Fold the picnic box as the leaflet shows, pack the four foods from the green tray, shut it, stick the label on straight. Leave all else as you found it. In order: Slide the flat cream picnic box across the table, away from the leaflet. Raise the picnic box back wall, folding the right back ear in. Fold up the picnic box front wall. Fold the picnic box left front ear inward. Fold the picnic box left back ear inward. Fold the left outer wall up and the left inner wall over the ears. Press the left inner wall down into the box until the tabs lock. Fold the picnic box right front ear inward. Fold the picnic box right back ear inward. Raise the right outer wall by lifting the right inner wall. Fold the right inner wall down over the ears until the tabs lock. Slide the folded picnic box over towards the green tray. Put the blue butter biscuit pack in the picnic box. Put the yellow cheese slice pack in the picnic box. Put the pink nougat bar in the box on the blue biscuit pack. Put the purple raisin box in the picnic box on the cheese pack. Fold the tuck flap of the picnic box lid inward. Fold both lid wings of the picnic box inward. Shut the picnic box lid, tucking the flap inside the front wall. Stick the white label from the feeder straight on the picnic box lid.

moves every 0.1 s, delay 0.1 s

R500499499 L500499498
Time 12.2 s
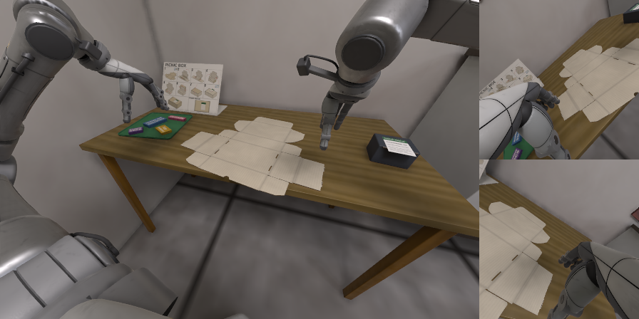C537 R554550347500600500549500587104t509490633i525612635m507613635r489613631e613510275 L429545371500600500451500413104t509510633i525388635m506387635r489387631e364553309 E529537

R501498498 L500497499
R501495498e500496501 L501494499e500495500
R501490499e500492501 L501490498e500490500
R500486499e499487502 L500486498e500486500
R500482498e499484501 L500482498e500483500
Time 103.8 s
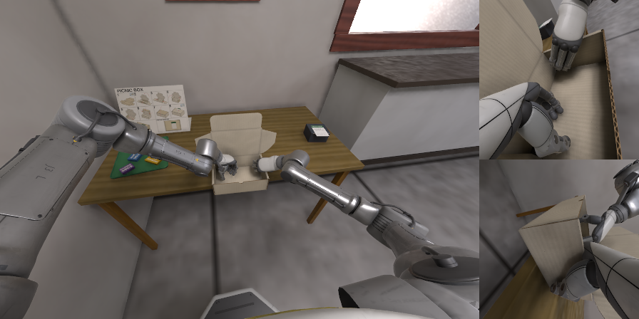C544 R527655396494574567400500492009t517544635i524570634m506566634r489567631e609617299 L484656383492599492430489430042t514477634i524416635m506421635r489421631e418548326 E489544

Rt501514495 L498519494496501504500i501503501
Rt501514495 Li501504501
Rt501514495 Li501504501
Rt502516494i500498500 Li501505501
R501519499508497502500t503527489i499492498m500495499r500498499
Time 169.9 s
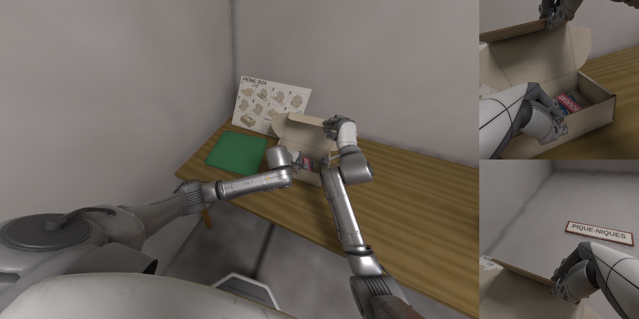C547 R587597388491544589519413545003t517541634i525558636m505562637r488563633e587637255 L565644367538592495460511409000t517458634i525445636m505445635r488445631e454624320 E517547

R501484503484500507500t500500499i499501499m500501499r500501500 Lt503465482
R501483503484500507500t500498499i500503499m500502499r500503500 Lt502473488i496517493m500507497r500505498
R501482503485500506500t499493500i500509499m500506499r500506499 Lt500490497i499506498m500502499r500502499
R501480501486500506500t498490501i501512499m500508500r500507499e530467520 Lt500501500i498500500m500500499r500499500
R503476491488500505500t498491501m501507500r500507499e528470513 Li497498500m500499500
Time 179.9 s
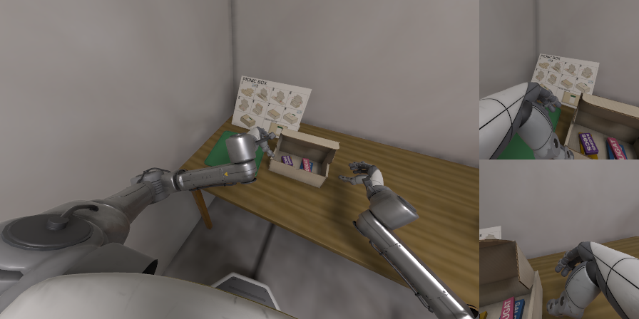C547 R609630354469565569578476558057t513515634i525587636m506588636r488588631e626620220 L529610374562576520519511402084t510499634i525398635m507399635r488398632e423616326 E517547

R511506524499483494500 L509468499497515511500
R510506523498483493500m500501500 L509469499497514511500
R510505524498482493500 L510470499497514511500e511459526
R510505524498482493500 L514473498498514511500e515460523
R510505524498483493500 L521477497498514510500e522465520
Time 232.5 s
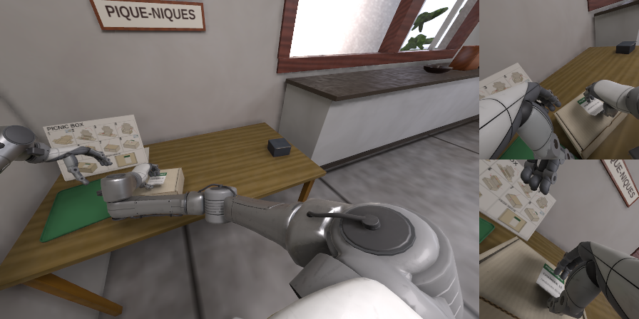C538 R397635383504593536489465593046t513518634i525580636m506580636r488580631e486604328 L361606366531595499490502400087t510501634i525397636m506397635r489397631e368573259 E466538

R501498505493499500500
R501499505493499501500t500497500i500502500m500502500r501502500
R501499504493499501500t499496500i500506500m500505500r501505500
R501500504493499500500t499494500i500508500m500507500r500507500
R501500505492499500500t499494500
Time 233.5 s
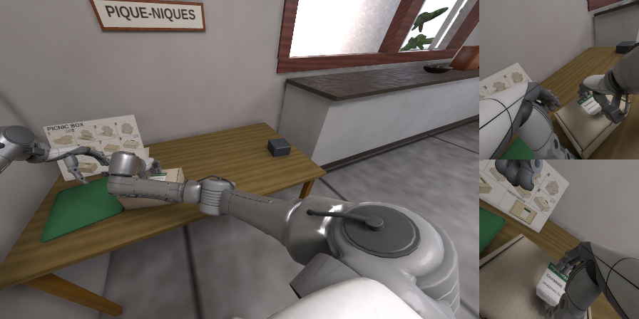C538 R395635387502599510486490598071t511505633i525591636m506591635r488591631e483598330 L362606366531595499490502400087t510501634i525397636m506397635r489397631e368573259 E466538

R501502504493499500500
R501502504493499501500t500501500
R501502504494499501500t500502500
R501502503496499501500t500503500
R501503501t501503500
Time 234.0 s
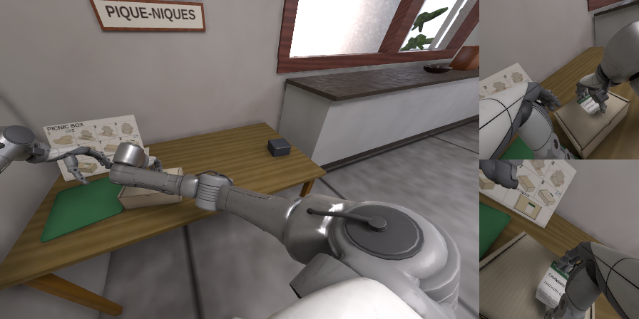C538 R395637389502600495484505599079t511501633i525597636m506597635r488597631e481594331 L361606366531595499490502400087t510501634i525397636m506397635r489397631e368573259 E466538

R501503500499500500500t501504501
R502502500
R502503500t501504501
Rr500499500
Rt501509501i500497500m500498500r500496500
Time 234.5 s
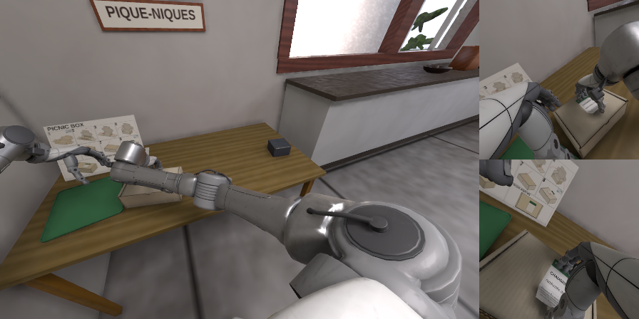C538 R394637389501600493483507598079t511502634i525597636m506597635r488597631e480593331 L361606366531595499490502400087t510501634i525397636m506397635r489397631e368573259 E466538

Rt501515500i500494500m500496500r500495500
Rt501520500i499491500m500495500
Rt501518500i499493500
R502501499t500508500i500498500m500501500r500501500
R502500498500499500500t498495500i500506500m500505500r500505500
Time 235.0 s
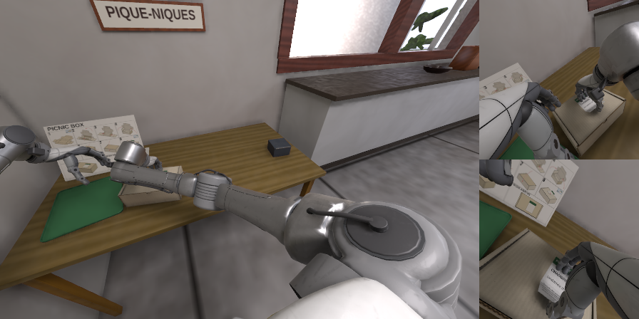C538 R394638390501600493483507598062t512513634i524590636m506592635r488592631e480593331 L361606366531595499490502400087t510501634i525397636m506397635r489397631e368573259 E466538

R502500495t498489500i501509500m500507500r500508500
R503499490t498488500i501510500m500506501
R505499483t498486499i501510500m501506501
R506500479t498487498i500507499m501505500e506509500
R506501478i500502500
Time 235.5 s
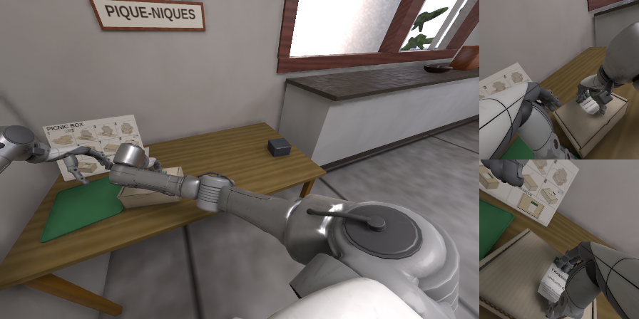C538 R395637385501600494483506598078t511506634i525600636m506599636r488600631e482596330 L362606366531595499490502400087t510501634i525397636m506397635r489397631e368572258 E466538

R506501479t500501500i500499500
R505501478i500498500m500499500
R505500478i500498500m500498501
R505500478t500502500m499497500
R505500479m499497500
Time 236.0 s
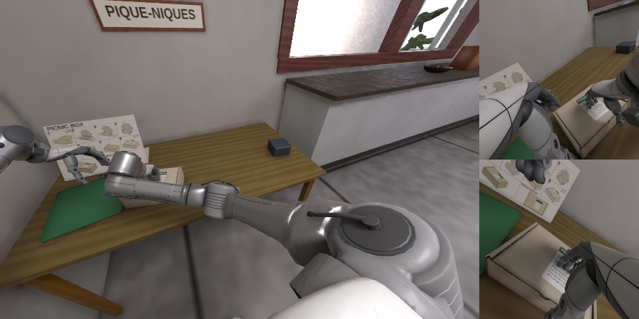C538 R397638374501600494483506598084t511501634i525600635m507603635r488600631e486603329 L361606366531595499490502400087t510501634i525397636m506397635r489397631e368572259 E466538

R505501481m500497500
R504501484
R503502490
R502503496m500498501
hold
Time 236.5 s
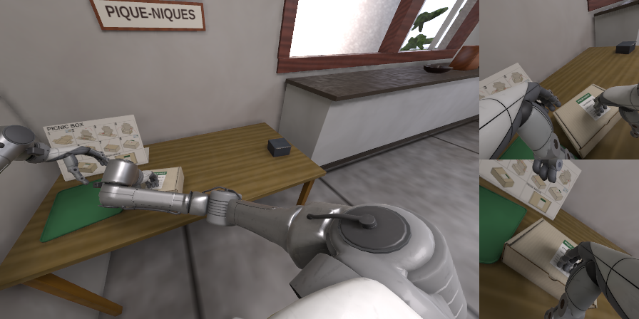C538 R399638366501600494483506598082t511503634i525600635m507601635r488600631e488608327 L361606366531595499490502400087t510501634i525397636m506397635r489397631e368572259 E466538

R501503500
Rm499497501
hold
Rm500497501
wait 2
R502500499
R501495499
R501487499
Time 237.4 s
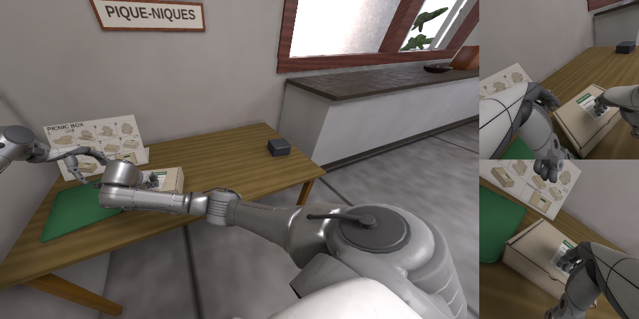C538 R399638366501600494483506598081t511503634i525600635m507599636r488600631e488608327 L361606366531595499490502400087t510501634i525397636m506397635r489397631e368572259 E466538

R501478498500500502500m499500500
R503472497503501505500m500502499
R503469497506501507500e505498507
R504468497508501510500e508501507
R504467496509502512500e510504505
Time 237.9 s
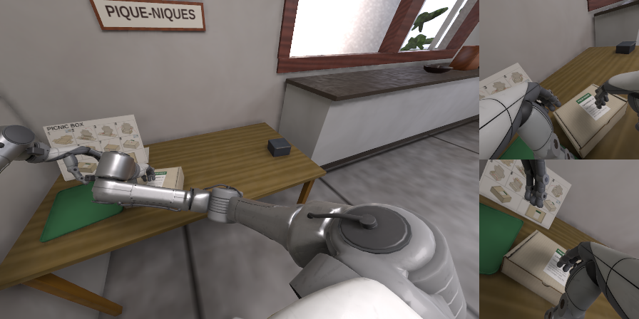C538 R399625365493600500483499599081t511503633i525600635m506599635r488600631e489607328 L361605366531595499490502400087t510501634i525397636m506397635r489397631e368572259 E466538

R504469495510502512500
R503472496509501511500
R502479497506501508500
R502487498504501505500
R502494499
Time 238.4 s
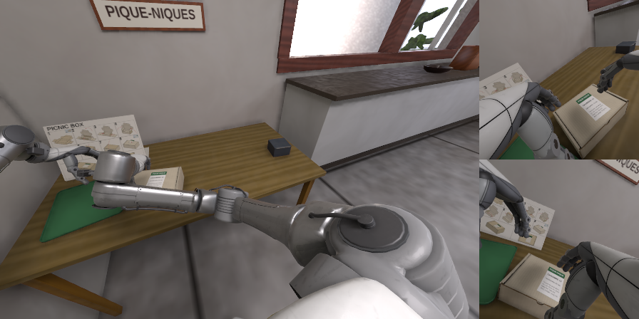C538 R399611364474595515488481597081t511503633i525600635m506600635r488600631e493609330 L361606366531595499490502400087t510501634i525397636m506397635r489397631e368572259 E466538

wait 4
R502499500
R502499501
hold
hold
R502499500
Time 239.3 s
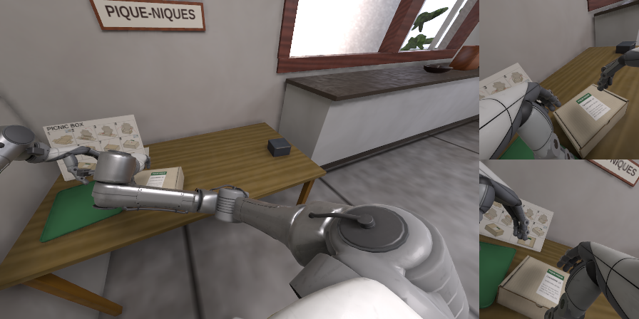C538 R399610364474595516488480597081t511503633i525600635m506600635r488600631e494609330 L361606366531595499490502400087t510501634i525397636m506397635r489397631e368572259 E466538

hold
hold
hold
hold
hold
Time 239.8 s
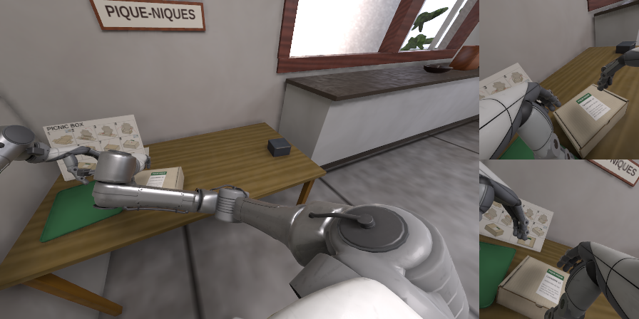C538 R399610364474595516488480597081t511503633i525600635m506600635r488600631e494609330 L361606366531595499490502400087t510501634i525397636m506397635r489397631e368572259 E466538

hold
